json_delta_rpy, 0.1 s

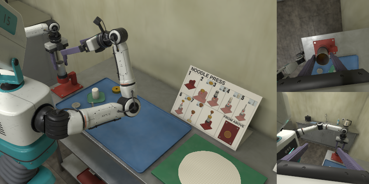R 387 -60 1282, -7 91 -40, 100 3 -9, 128. L 582 256 986, 0 0 -100, 97 -26 0, 63. Base. Camera -464 -866 1880, 70 39 -60, 48 -88 0

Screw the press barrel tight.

{"left": {"grip": 0.31}}
